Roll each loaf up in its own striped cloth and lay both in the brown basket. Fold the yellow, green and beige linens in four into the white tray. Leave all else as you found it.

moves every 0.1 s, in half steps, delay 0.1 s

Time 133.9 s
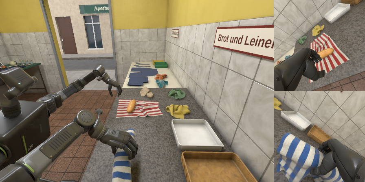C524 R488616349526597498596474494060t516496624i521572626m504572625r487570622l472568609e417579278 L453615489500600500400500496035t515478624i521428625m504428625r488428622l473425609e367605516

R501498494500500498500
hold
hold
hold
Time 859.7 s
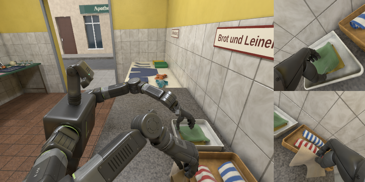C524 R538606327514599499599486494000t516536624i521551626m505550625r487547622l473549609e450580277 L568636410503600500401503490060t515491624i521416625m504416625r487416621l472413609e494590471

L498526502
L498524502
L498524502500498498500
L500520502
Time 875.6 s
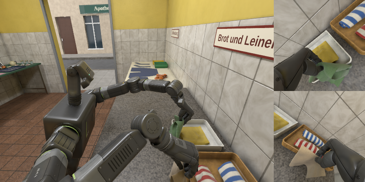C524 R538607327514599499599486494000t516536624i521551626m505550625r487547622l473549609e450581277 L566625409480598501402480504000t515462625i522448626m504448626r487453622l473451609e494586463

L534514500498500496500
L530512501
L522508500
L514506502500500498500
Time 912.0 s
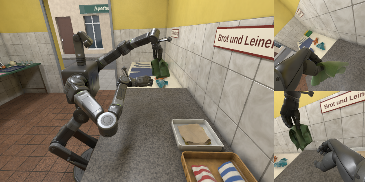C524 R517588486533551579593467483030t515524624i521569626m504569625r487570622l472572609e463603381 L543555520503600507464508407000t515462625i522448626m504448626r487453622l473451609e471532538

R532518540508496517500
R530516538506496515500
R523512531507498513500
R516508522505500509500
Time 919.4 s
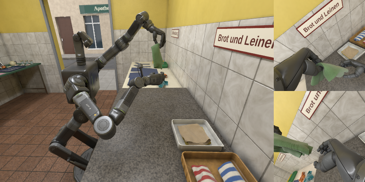C524 R534570476523503597597500477036t515521624i521572626m504572625r487573622l472575609e459607380 L538525489508599487403510521000t515462625i522449626m504447626r487453622l473451609e467525549

R499502510
hold
hold
hold
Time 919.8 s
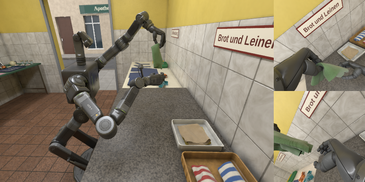C524 R534571478523503597597500477036t515521624i521572626m504572625r487573622l472575609e460608381 L538525489508599487403510521000t515462625i522449626m504447626r487453622l473451609e467525549

R501496506500498500500t500501500i500499500m500499500r500496500l500496500
R507496511500496500500t501509499i500495499m500498499
R514494518500494498500t500502501i500497500m500498500r500497500l500498500
R518492520498492498500t501505500i500497500l500499500
R516490522498490500500t501516496i500491498m500495499
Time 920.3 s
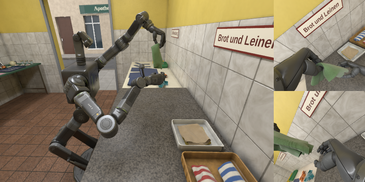C524 R537570480519503598598500481029t515526624i521569625m504571625r487569622l472572609e463606383 L538525489508599487403510521000t515462625i522449626m504447626r487453622l473451609e467525549

R512486517500492500500t500501500i500499500m500499500
R506480515500494500500t499495501m500499500
R503474512500494500500
R501470510
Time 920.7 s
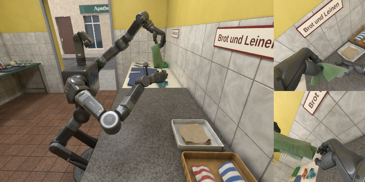C524 R539567484514503599599500486025t515528624i521567625m504569625r487569622l472571609e466601384 L538526489508599487403510521000t515462625i522449626m504447626r487453622l473451609e467525549

R499472508500496500500i500501500
R497478506
R498482504
hold
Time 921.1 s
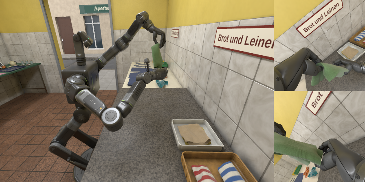C524 R540562485511503599599500489028t514525624i521568625m504569625r487569622l472571609e468598384 L538525489508599487403510521000t515462625i522449626m504447626r487453622l473451609e467525549

hold
hold
hold
hold
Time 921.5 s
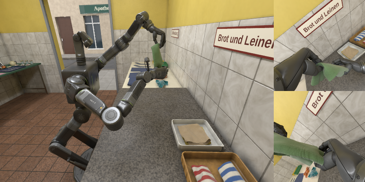C524 R540562485511503599599500489028t514525624i521568625m504569625r487569622l472571609e468598385 L538525489508599487403510521000t515462625i522449626m504447626r487453622l473451609e467525549

hold
Rt501502500i500499500m500499500r500498500l500498500
Rt501505500i500495500m500496500r500494500l500495500
Rl500495500
Rt500505500i500495500m500496500r500494500l500495500
Rt500504500i500495500m500496500r500494500l500495500
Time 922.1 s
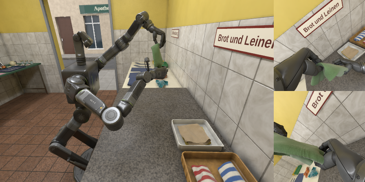C524 R540562485511503599599500489020t515529624i521564625m504565625r487564622l472566609e468598385 L538525489508599487403510521000t515462625i522449626m504447626r487453622l473451609e467525549

Rt500504500i500495500m500496500r500494500l500495500
Rt500504500i500495500m500496500r500494500l500495500
Rt500504500i500495500m500496500r500494500l500495500
Rt500504500i500495500m500496500r500494500l501495500
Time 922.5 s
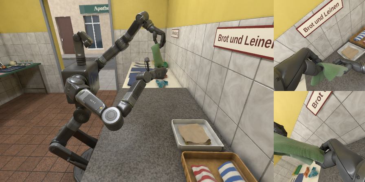C524 R540562485511503599599500489010t515534624i521558625m504560625r487556622l472560609e468598385 L538525489508599487403510521000t515462625i522449626m504447626r487453622l473451609e467525549

Rt500505500i500495500m500496500r500494499l501495500
Rt499505500i500494500m500496500r500494499l500495500
Rt499505500i500494499m500496500l500495500
Rt500506500i500493498m500495500r500497500l500495500
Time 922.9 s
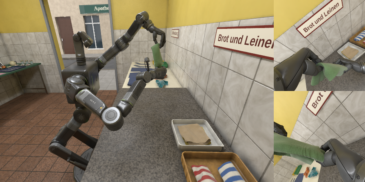C524 R540562485511503599599500489000t515539625i521553626m504555625r487549621l472554609e468598385 L538525489508599487403510521000t515462625i522449626m504447626r487453622l473451609e467525549

Rt500507499m500495500l500496500
Rt501505499i500498499m500495500
Rt501503499m500494500
Rt502514495i499492497m500497498
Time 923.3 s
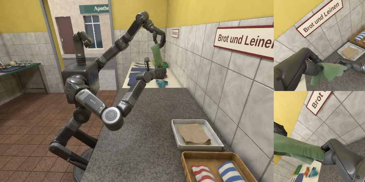C524 R540562485511503599599500489000t514539626i522553626m504551626r487547621l472549609e468598385 L538525489508599487403510521000t515462625i522449626m504447626r487453622l473451609e467525549

Rt503527489i498485494m501495496
Rt505539480i497479490m501492494
Ri497479490
hold
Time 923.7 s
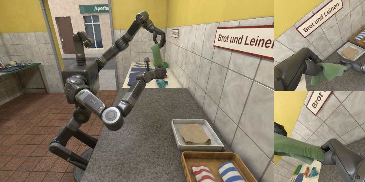C524 R540562485511503599599500489000t513544624i522552626m504551626r487547621l472549609e468598385 L538525489508599487403510521000t515462625i522448626m504447626r487453622l473451609e467525549

hold
hold
hold
hold
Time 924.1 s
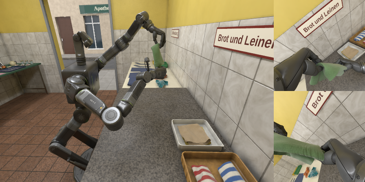C524 R540562485511503599599500489000t513544624i521552626m503552626r487547621l472549609e468598385 L538525489508599487403510521000t515462625i522448626m504447626r487453622l473451609e467525549

hold
hold
hold
hold
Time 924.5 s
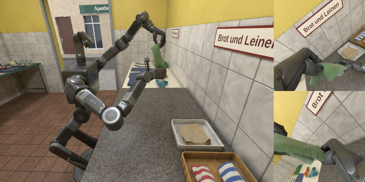C524 R540562485511503599599500489000t513544624i521552626m503552626r487547621l472549609e468598385 L538525489508599487403510521000t515462625i522448626m504447626r487453622l473451609e467525549

hold
hold
hold
hold
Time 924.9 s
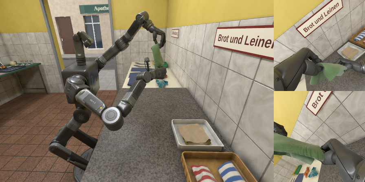C524 R540562485511503599599500489000t513544624i521552626m503552626r487547621l472549609e468598385 L538525489508599487403510521000t515462625i522448626m504447626r487453622l473451609e467525549

hold
hold
R498496500492500499500 L497500512496502502500
R498494498484498500500 L498504522492500501500e500506532
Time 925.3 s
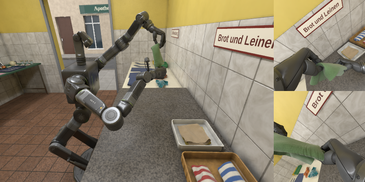C524 R540562484511505599599499489000t513544624i521552626m503552626r487547621l472549609e468597384 L538526489507599486403510522000t515462625i522448626m504447626r487453622l473451609e467525550

R498492496476498501500 L498510534488500501500e501512550
R496494496472500501500 L496514540486500500500
R496492496470500501500 L497518542484500502500
R496492496470500501500 L498518538484500502500
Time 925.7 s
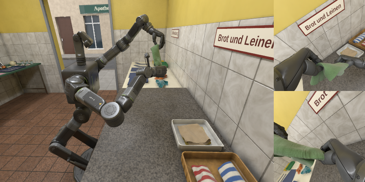C524 R540562483510524597599498490000t513545624i521552626m503552626r487547621l472549609e469588382 L538529496507597477403512520000t515462625i522449626m504447626r487453622l473451609e467529562

R497492494468500500500 L498520534484500502500
R497492494468500500500 L497522532484500502500
R496492496470500501500 L497522530484500502500
R498492498470500501500 L497522528484500502500
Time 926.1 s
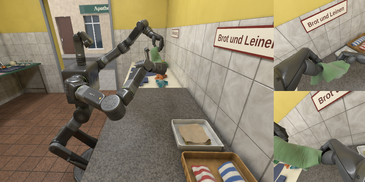C524 R540561481510545589599496490000t513545624i521552626m503552626r487547621l472549609e471579383 L538534503506594465403513519000t514462625i522449626m503447626r487453622l473451609e467536573

R498492496468500498500 L497526526484498502500
R496492496468498495500 L498526522484498502500
R496494496470498495500 L498528520486500502500
R496494496470500495500 L496530520486500502500
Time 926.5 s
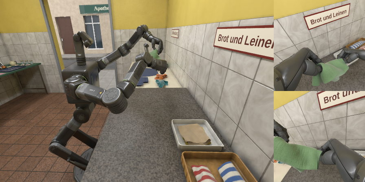C524 R540561480511564576599492493000t513545624i521553626m503552626r487547621l472549609e473571385 L538540507504589455402513516000t514462625i522449626m503447626r487453622l473451609e467543582

R498492496470500495500 L496532518486500502500
R498492496470500495500 L496534518486500502500
R496492498468498495500 L498536516486498502500e488536535
R496494498468498495500 L498536514486498500500e486530533
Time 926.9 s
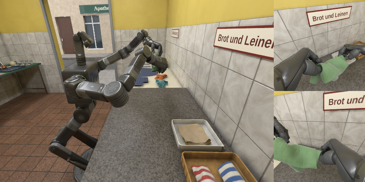C524 R540561478513579560599486496000t513546624i521553626m503553626r487547621l472549609e475564389 L537547510503584445402513514000t514462625i522449626m503447626r487453622l473451609e465551589

R496494496472500495500e503468512 L497536512486500500500
R498496496476500495500 L497534510488500503500
R498492498480500496500 L497522506492500501500
R498496498486500496500 L498516504494500501500
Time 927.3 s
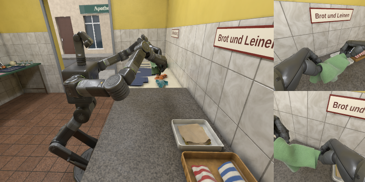C524 R540560477516588545598482499000t513546624i521553626m503553626r487547621l472549609e476558392 L537554512503579438402514513000t514462625i522449626m503447626r487453622l473451609e463557595

R496498496492500497500 L498508500
L498502500
hold
hold
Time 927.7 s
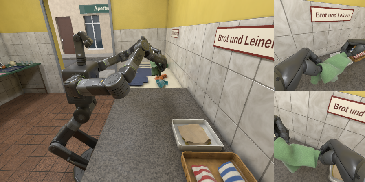C524 R540560477517589542598481500000t513546624i521553626m503553626r487547621l472549609e476557392 L537555512503577437402514513000t514462625i522449626m503447626r487453622l473451609e462559595

R498498500
hold
hold
R498498498 L498498498
